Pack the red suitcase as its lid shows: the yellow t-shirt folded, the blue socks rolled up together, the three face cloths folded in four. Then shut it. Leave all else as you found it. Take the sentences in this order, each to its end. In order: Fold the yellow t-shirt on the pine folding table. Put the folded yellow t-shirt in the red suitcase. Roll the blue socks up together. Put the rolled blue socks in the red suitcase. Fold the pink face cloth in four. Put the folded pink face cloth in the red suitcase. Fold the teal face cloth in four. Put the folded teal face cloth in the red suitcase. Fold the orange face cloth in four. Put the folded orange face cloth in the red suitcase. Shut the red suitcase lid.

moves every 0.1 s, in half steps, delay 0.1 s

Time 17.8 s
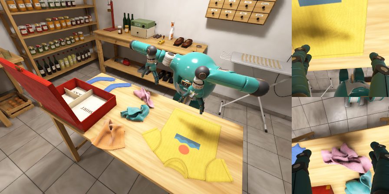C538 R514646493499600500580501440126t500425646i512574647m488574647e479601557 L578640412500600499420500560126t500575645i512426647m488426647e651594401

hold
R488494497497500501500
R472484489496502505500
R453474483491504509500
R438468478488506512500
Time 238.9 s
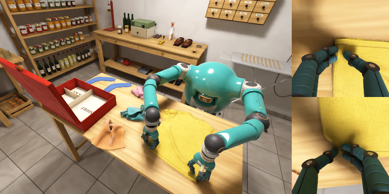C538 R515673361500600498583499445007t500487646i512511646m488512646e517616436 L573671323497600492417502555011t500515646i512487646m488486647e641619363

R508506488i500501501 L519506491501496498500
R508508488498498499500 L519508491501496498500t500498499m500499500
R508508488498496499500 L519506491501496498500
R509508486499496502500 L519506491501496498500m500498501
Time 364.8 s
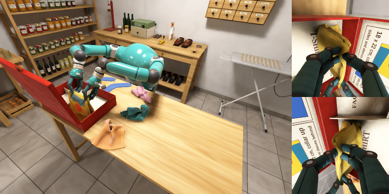C538 R392638429487580442540558571002t500488645i512508645m488506647e365607527 L419637414457580459460442429000t500511645i512495645m488496647e516607439

R508516512503500499500e494500508 L508516512504500497500
R507512510503500499500e495502506 L506512511
R506512507e498500504 L506512507503500499500
Re499500502 L503506504
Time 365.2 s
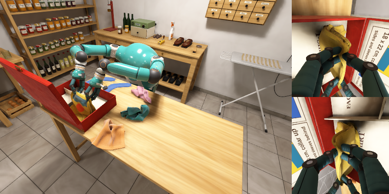C538 R393641431487581443541557572002t500488645i512508645m488506647e365607528 L420639416458581460459443428000t500511645i512495645m488496647e517607439

hold
R500494500
R499504502
hold
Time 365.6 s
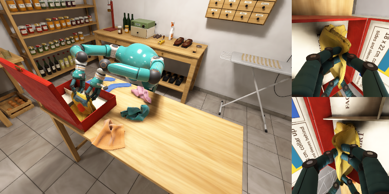C538 R393641431487581443541557572002t500488645i512508645m488506647e365607528 L420640416458582460459444428000t500511645i512495645m488496647e518608438

hold
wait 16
R503504504501500498500 L503504504
R503508508504500497500 L504510506503500499500
R506514511504500497500 L507514510504500497500
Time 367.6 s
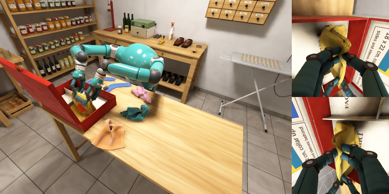C538 R394642432488582444541556572002t500488645i512508645m488506647e365607528 L420640417458582461459444428000t500511645i512495645m488496647e518608438

R508516512504500497500 L508516512505500498500
R507516514505500498500 L508516515505500498500
R507516514506500496500 L509516513506500496500
R508516512506500496500 L508516512
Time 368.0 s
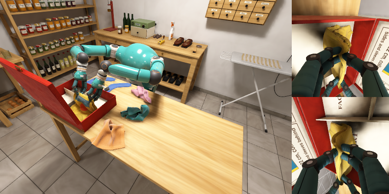C538 R395645435489584447542553574002t500488645i512508645m488506647e364608529 L422643419459584464458447426000t500511645i512495645m488496647e519609438

R508516512 L508516512504500497500
R508516512504500497500 L508516512505500498500
R506516511506502496500 L508516512506500496500
R508516512506500496500 L506516511506500496500
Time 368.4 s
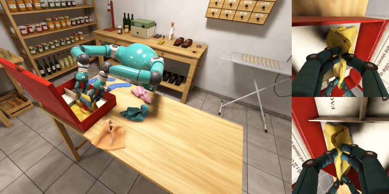C538 R397649437491586449543549576002t500488645i512508645m488506647e363609529 L424647422461586467457451424000t500511645i512495645m488496647e520610438

R508516512506500496500 L506516511
R506514511 L508516512504500497500
R507514510505500498500 L508516511506500496500
R507514510506500496500 L507514510506500496500
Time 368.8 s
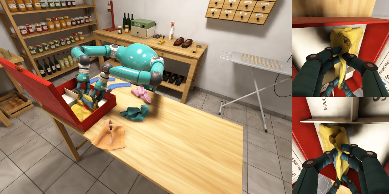C538 R398652440493588453544545577001t500488645i512508645m488506647e363610530 L425650425463588470456455423000t500510645i512495645m488496647e520611437

R507516510507500494500 L507514510506500496500
R504514511506500496500 L507514510506500496500
R504514511508500497500 L505514509508500497500
R507514510508500497500 L505514509508500497500
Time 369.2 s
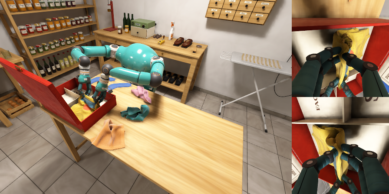C538 R400655442496590457546540579001t500488645i512508645m488506647e363612530 L426654427465590474455460421000t500510645i512495645m488496647e520613437

R507514510506500496500 L505514509507500494500
R505514509507500494500 L507514510507500494500
R503512508507500494500 L505514509506500496500
R505514509506500496500 L506514507508500497500
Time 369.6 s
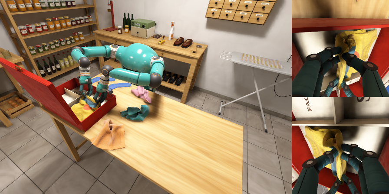C538 R401658444499593462547534582001t500489645i512508645m488506647e363613529 L427657429468592479453465419000t500510645i512495645m488496647e520614437

R505514509508500497500 L506512507509500495500
R505514509508500497500 L505512509506500496500
R504512506506500496500 L505512509506500496500
R504510506506500496500 L504510506506500496500
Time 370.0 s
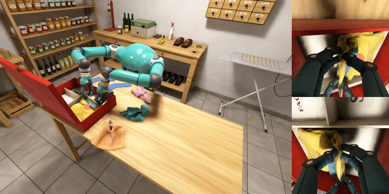C538 R402662446501595467548528583001t500489645i512508645m488506647e363614529 L429660431471594484453472417000t500510645i512495645m488496647e520615437

R503506504 L503506504
R501504503503500499500 L501504503503500499500
hold
hold
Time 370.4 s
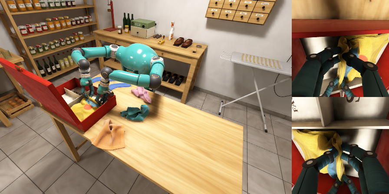C538 R403663447503595470548525584001t500489645i512508645m488506647e363615528 L429661432472595487452474416000t500510645i512495645m488496647e519616437

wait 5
R500502500501500498500 L500502500
R501504503 L502506501503500499500
R503506504504500497500 L503508504504500497500
R503508504 L503506504504500497500
R501508503505500498500 L503506504504500497500
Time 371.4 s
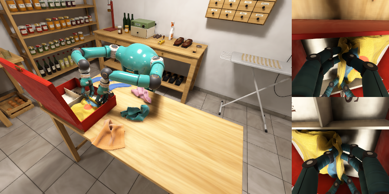C538 R403663447504596471548524584001t500489645i512509645m488506647e363615528 L429662432473596488452476416000t500510645i512495645m488496647e519616437

R501508503505500498500 L503508504504500497500
R501508503504500497500 L503508504505500498500
R500508504504500497500 L503508504505500498500
R500506504504500497500e499496502 L501506503504500497500
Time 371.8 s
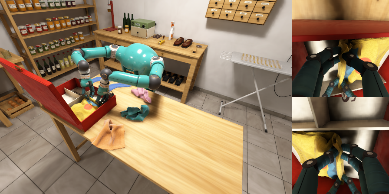C538 R403665448505596474549520585001t500489645i512509645m488506647e363616528 L430664433475596491451479415000t500510645i512495645m488496647e519617437

R503506504504500497500 L501506503504500497500
R501506503504500497500 L504506502504500497500
R501508503505500498500 L504508502504500497500
R501508503 L501508503504500497500
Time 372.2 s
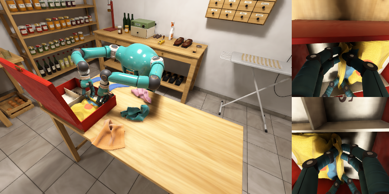C538 R404667449507597476549517586001t500489645i512509645m488506647e363616528 L430665434476597494451483415000t500510645i512495645m488496647e518618437

R503508504503500499500 L501508503505500498500
R501506503503500499500 L501506503
hold
hold
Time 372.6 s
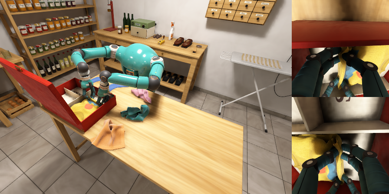C538 R404668450508597479549515586001t500489645i512509645m488506647e364617527 L431666434478597497451486414000t500510645i512495645m488496647e518619437

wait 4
R501500503503500499500t500525486i500484492 L502500501501500498500t500475485m500521488
R503500504504500497500t500517490i500490495m500487492 L503500504504498497500t500483490i500510494m500513492
R503500504504500495500t500502498i500503500m500503498 L503500504505498498500t500499497i500496499m500496498
R500500504506500496500t500490501i500511502m500514500 L501500503504500497500t500510501i500486501m500484500
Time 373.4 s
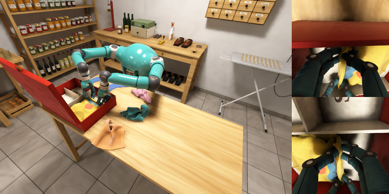C538 R404668450509598480549513586002t500489644i512509645m488506646e364617527 L431666435479598498451488414000t500510645i512494645m488496646e517619437

R501500503t500488501i500512501m500515500 L501500503504500497500t500513501i500484501m500483500
Rt500488501i500510501m500513500 Lt500513502i500486501m500485500
Rt500495500i500504500m500505500 L500500500500500500500t500506501i500494501m500494501
Rt500499500 Lt500501500i500499500m500499500
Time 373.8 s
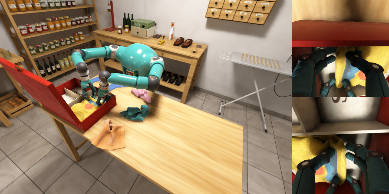C538 R404668451511598483549510586027t500477645i512521646m488521646e364617526 L431666435480598500451490413028t500523645i512478646m488478646e517619437

Rt500501500 Lt500499500
hold
Li500501500m500501500
Rm500499500
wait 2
R500490500 L500492500
R500482500 L500482500
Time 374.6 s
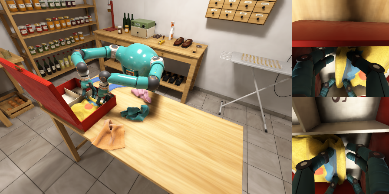C538 R405668451511598483549510586026t500477645i512521646m488521646e364617526 L431666435480598500451490413026t500522645i512479646m488479646e517619437

R499472502 L499472502502500501500
R499466502502500501500t500502500i500499500m500499500 L501466503503500499500
R502464501t500505499i500496499m500497499 L502464501
R502466501503500499500t500500501i500500501m500500501 L502464501
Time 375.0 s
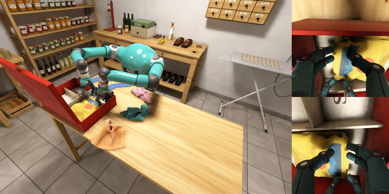C538 R405661451510598483549510587023t500479645i512520646m488520646e365614526 L431659436480598501451491413027t500522645i512479646m488479646e516616437

R499466502t500498501i500501501m500501501 L502464501
R498464504 L502464501
R498464504t500499500 L502466501
R498464504e502478505 L503464499
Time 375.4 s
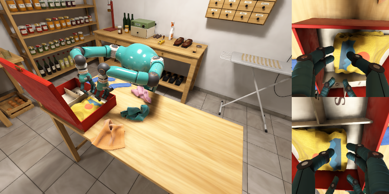C538 R404654451511598484549509587026t500478646i512521647m488521647e365611526 L432652436481598501451491413027t500522645i512479646m488479646e516613438

R498464504e504478502 L504466500
R496466503e503480504 L507466499
R496464505 L505464498
R496466505 L505466498
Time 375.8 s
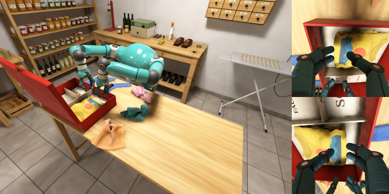C538 R404647452511598484549508587026t500478646i512521647m488521647e366607526 L433645436480598501451491413027t500522645i512479646m488479646e516609438

R496472503 L504472500
R498482504 L505480498
R499490502 L503490499
hold
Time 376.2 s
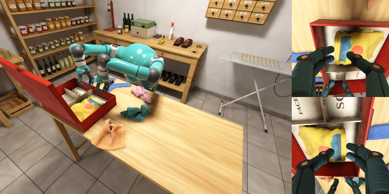C538 R403641453511598484549509586026t500478646i512521647m488521647e366604527 L434640435481598501451491413027t500522645i512479646m488479646e516606439

hold
hold
B497500500
B487500500
B472501500
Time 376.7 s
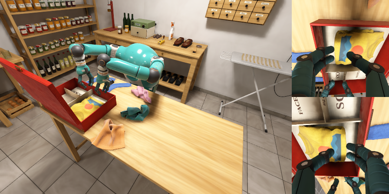C538 R403641453511598484550508586026t500478646i512521647m488521647e367604527 L434640436481598501451491413027t500522645i512479646m488479646e516606439

B458502501
L506494507 B448502501
B442503501
B440503501
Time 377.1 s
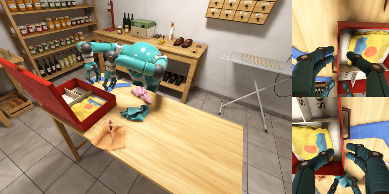C538 R416641472511598484549508587026t500478646i512521647m488521647e379604546 L446639455481598501451491413027t500522645i512479646m488479646e528606458

B442502501
B447502501
B456502501
B468502501
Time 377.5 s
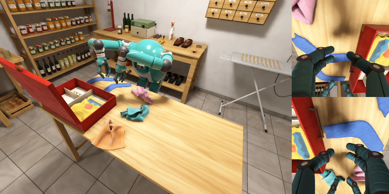C538 R427641490511598484549509587026t500478646i512521647m488521647e389604561 L458639473480598500451491413027t500522645i512479646m488479646e539606474

B482501500
hold
hold
hold
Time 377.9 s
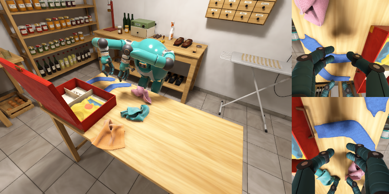C538 R431641495511598484549509587026t500478646i512521647m488521647e394604569 L462639478480598500451491413027t500522645i512479646m488479646e544606482

hold
hold
hold
hold
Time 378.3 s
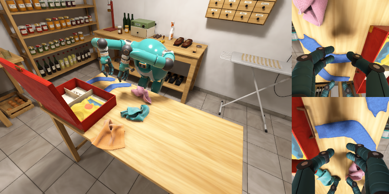C538 R431641495511598484549509587026t500478646i512521647m488521647e394604569 L462639478481598501451491413027t500522645i512479646m488479646e544606482

R491500505502506501500t500499500i500501500m500501500 L496500505501498498500t500501500i500499500m500499500
R482500511502514501500 L492500512
R473500516504522500500 L485500517500496496500
R470502517506526501500 L484502521501496494500
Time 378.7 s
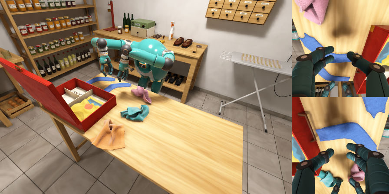C538 R428641496509598485555508583027t500477646i512522647m488521647e393604570 L461639479482598501452492412028t500523646i512478646m488478646e542606482

R466502517506526501500 L483502523501496494500
R466502517506526501500 L482504525500496496500
R468502516506528501500 L482504525500494496500
R468504516506528501500 L481504526501494494500
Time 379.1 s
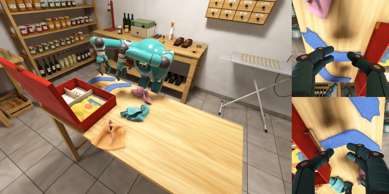C538 R421641500506599488570504571028t500477646i512522647m488522647e390604573 L457640484486599500455494411028t500523646i512478646m488478646e537605483

R466504515506528501500 L481504526501496494500
R467504513506528501500 L481506526500496496500
R467504513504528500500 L481506526500494496500
R470504512504526500500e493492515 L480506528501494494500
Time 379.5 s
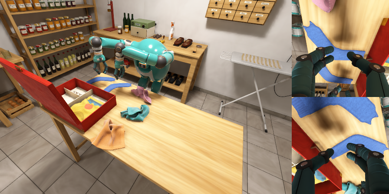C538 R414642503504600491584502555028t500477646i512522647m488522647e389604576 L453641490490599500458496409028t500523646i512478646m488478646e531604485

R468504512506526501500 L479506530501496494500
R469504510506526501500 L480506528501496494500
R469506510506528501500 L480508528500494496500
R469506510505528503500 L479508530500496496500
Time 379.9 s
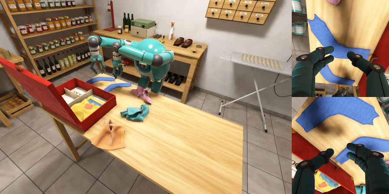C538 R406644506502600495594500534028t500477646i512522647m488522647e387603579 L448643497495600500462498407028t500523646i512478646m488478646e523604489

R471504511505526503500 L479508530501496494500
R471504511506526501500 L479508532501494494500
R470506508504528500500 L479508532500494496500
R472508507504528500500 L479508532500494496500
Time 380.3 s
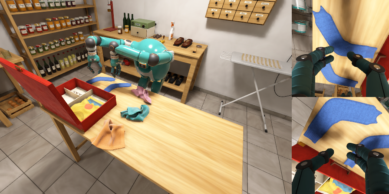C538 R401644508500600498598500517028t500477646i512522647m488522647e386603580 L444644503498600500465500406028t500523646i512478646m488478646e518603492

R472508507504528500500 L479510532501492498500
R471510506502528501500 L480510535500492500500
R471512506500528500500 L480510535500490500500
R471512506500528500500 L479512536500490500500
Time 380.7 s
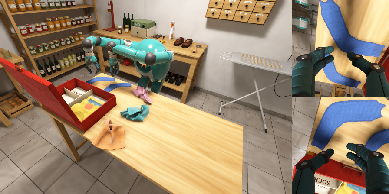C538 R394647510500600500600500494028t500477646i512522647m488522647e385604582 L439647511500600500472500404028t500523646i512478646m488478646e511604496

R471514504500528500500 L476514537500490500500
R472516503500526500500 L477514536500490500500
R473518501500526500500e497500507 L478516538502490501500
R471518500500528500500 L477518540502490501500
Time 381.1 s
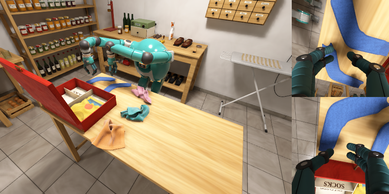C538 R388650511500600500597500476028t500477646i512522647m488522647e384605583 L435649518500600500478500402028t500523646i512478646m488478646e506604499

R471518500498528499500 L477518540501488498500
R471522500498528499500 L477518540501488498500
R473522501500528500500 L476518542502490501500
R476522500500526500500 L476518542502490501500
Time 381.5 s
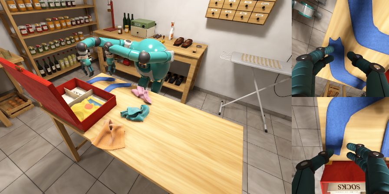C538 R382654511501600499590499456028t500477646i512522647m488522647e383606585 L429653527501600501487501401028t500523646i512478646m488478646e501606504

R479518497500522500500 L480514533500492500500
R483512499500516500500 L486512525500494500500
R494506499500508500500 L492506512
R498502499 L498502504
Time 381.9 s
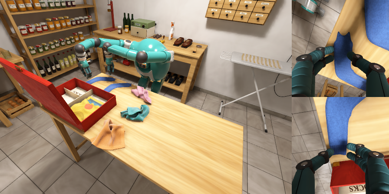C538 R378657511501600500583499444028t500477646i512522647m488522647e383608584 L426656533500600502492502400028t500523646i512478646m488478646e496607508

hold
hold
R499508502 L500506500
R499514502 L498514499
R497520501 L497520496
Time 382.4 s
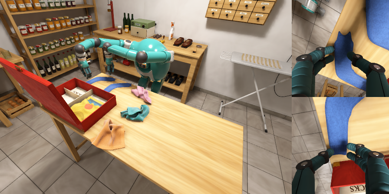C538 R378659511501600500582499443028t500477646i512522647m488522647e383609585 L426657533500600502492502400028t500523646i512478646m488478646e496608509

R497524501 L497522496
R496526503 L497524496
R498526504 L497524496
R498526504 L499526497499500502500
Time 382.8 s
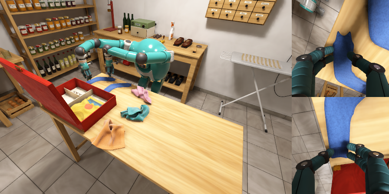C538 R378663511501600500582499443028t500477646i512522647m488522647e382611585 L425661533500600502492502400028t500523646i512478646m488478646e495610508

R497524501 L499524497
R497520501 L497520496
R497516501 L496514498
hold
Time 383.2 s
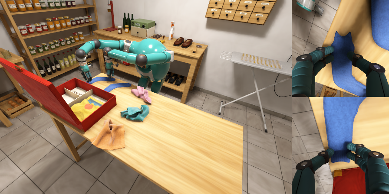C538 R377668512501600500582499443028t500477646i512522647m488522647e381614586 L424667532500600501492501400028t500523646i512478646m488478646e495613508

hold
hold
R500502500 L501502498
R500506500 L501506498
R500508500 L500508500
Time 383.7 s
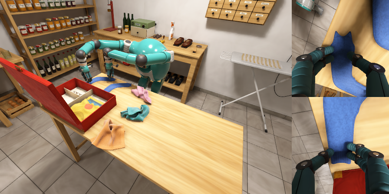C538 R377669512501600499582499443028t500477646i512522647m488522647e381614586 L424667532500600501492501400028t500523646i512478646m488478646e495613508

R500508500 L502508501
R503508499500502500500e500496500 L502510501
R503508499 L501510498501500498500
R500506500 L500506500
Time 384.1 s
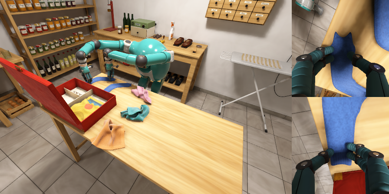C538 R377671512501600499582499443028t500477646i512522647m488522647e381614586 L425669532500600501492501400028t500523646i512478646m488478646e496614507

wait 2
L500500500
hold
L500502500
R500502500 L500504500
